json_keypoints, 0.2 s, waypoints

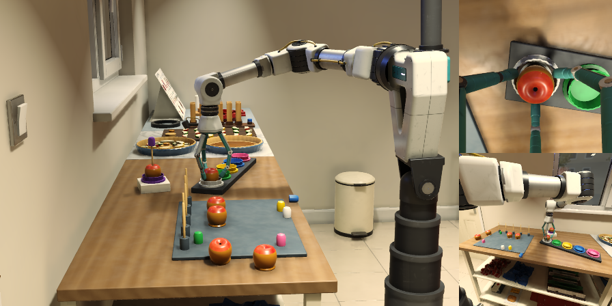R 572 -410 856, 0 0 -100, -62 -79 0, 57, tips 0 -35 200, 31 18 200, -29 17 199. Base. Camera 571 1597 1379, -3 -98 -22, -100 3 -1
{"arm": {"points": [571.4, -410.5, 976.3, 595.4, -380.2, 856.4, 547.9, -440.7, 856.2], "thumb": [0.0, -35.5, 199.5], "index": [30.6, 17.8, 200.1], "middle": [-29.3, 16.9, 199.5]}, "base": [0.0, 0.0, 0.000]}

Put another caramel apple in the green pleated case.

{"arm": {"points": [571.3, -410.4, 976.3, 598.6, -376.1, 856.4, 544.6, -444.8, 856.2], "thumb": [0.0, -39.5, 199.5], "index": [34.8, 20.4, 200.1], "middle": [-33.9, 19.4, 199.5]}}
